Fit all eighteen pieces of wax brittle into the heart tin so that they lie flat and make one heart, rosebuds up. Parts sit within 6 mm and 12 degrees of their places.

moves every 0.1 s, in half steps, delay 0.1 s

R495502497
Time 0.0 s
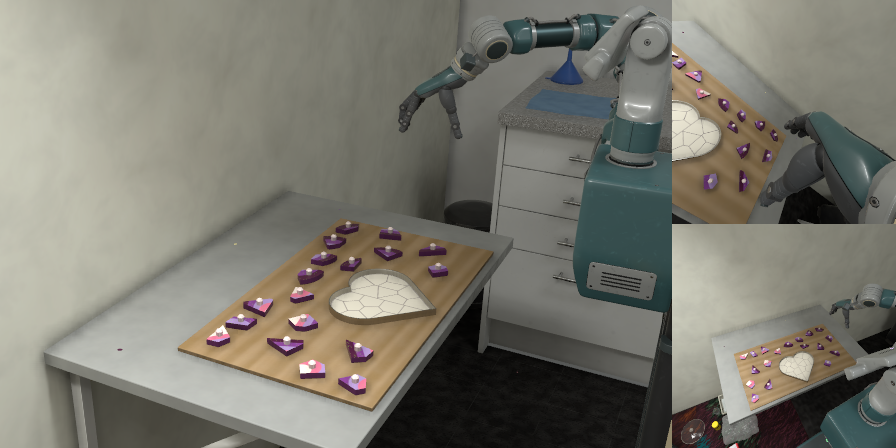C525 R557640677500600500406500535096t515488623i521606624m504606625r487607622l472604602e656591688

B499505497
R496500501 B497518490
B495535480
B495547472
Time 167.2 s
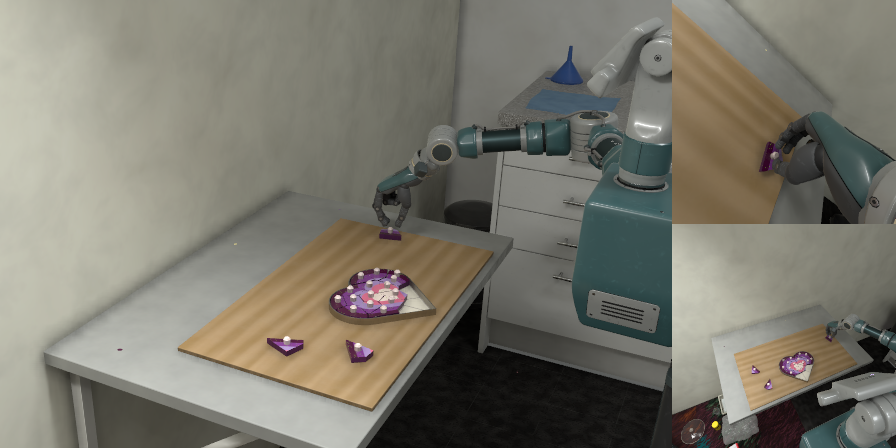C525 R542704706500600500407500536015t515532625i523561625m506562626r490540566l479539560e639644683

R496520501
R496524501
R498520501
R497516503500502500500
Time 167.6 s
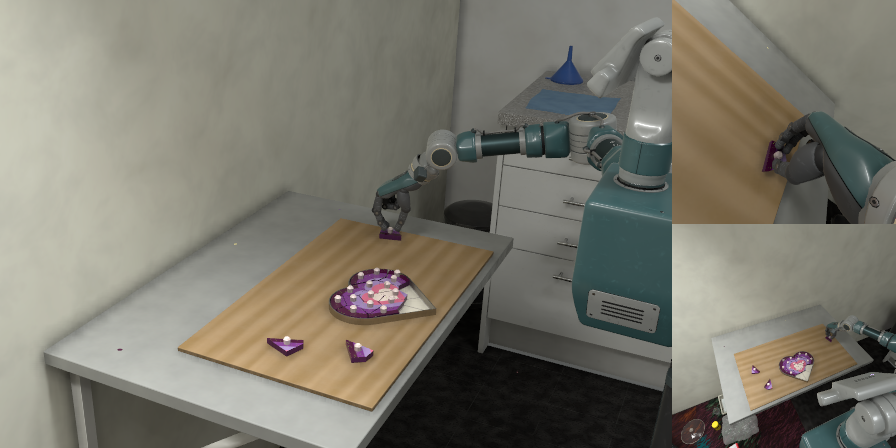C525 R541707706500600500407500536015t515532625i523561625m506562626r490540566l479539560e638645683

R497510503t500504500i500498501m500497500
Rt500506500i500496501m500494500
Rt500507500i500495500
Rt500506499i500493499m500499499
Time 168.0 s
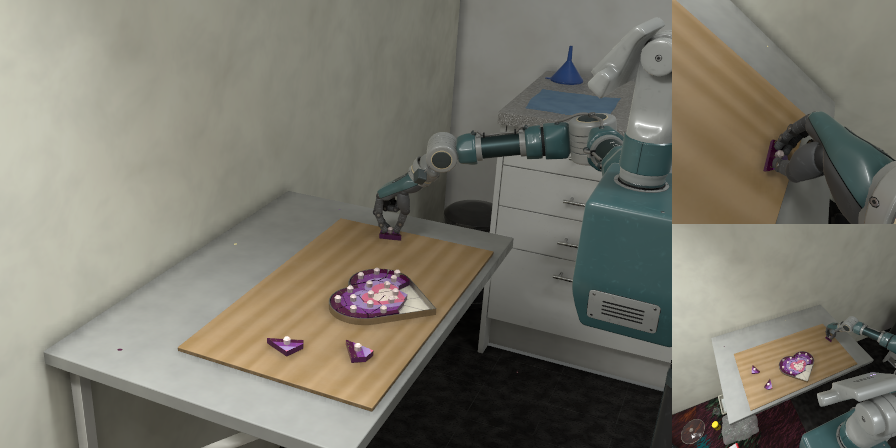C525 R541708706500600501407500537008t515535625i524558626m506558626r490540566l479539560e638645683

R498508501501500498500t500501499
Rt500506498i500497499m500496498r500500499
Rt501510497i499496498m500493498r500500497l500500497
Rt501511497l501500497
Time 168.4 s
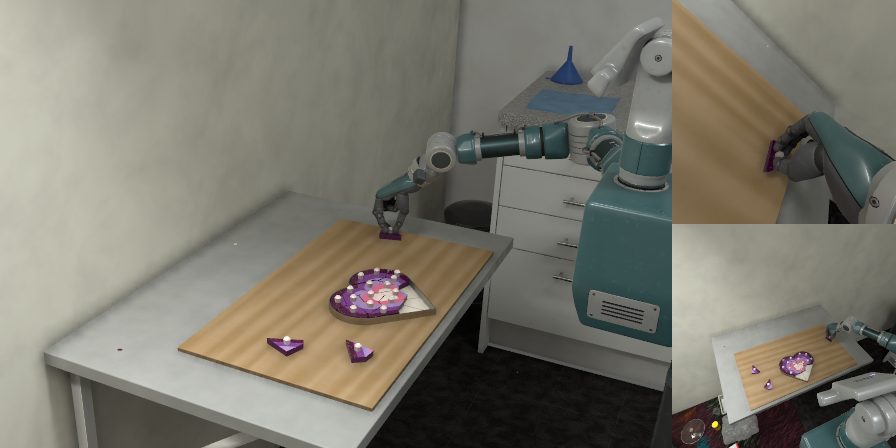C525 R541708706500600501407500537006t515536625i524556626m506557625r490540565l479539559e638646683

Rr500500497
Rr500500497l501501498
R498506501l501500498
R498504501i499496499r500500497l500500498
R498502501r500500497l500500498
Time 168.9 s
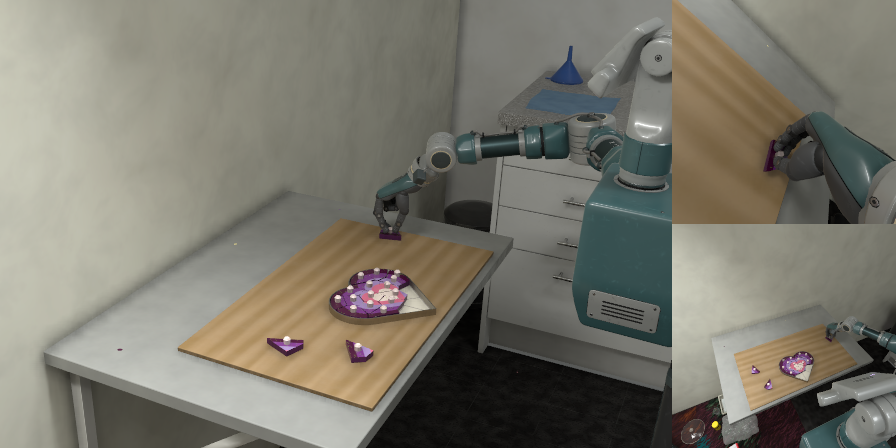C525 R541708706500600501407500537005t515537625i524556625m506557626r491540561l479540555e638646683

R498494501
R498484501r500501497l500501498
R497472497500496500500
R496464491500490500500
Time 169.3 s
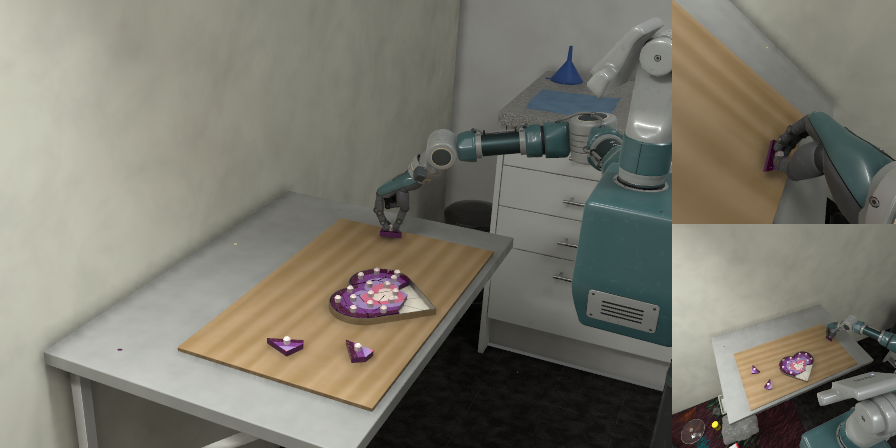C525 R542706706500600501407500537005t515537625i524556626m506557626r491540558l479540553e638645683

R497468474500476500500r499501499l500501499
R499476456500460500500
R503488436500442500500
R505494421498428499500r500502499l500501499
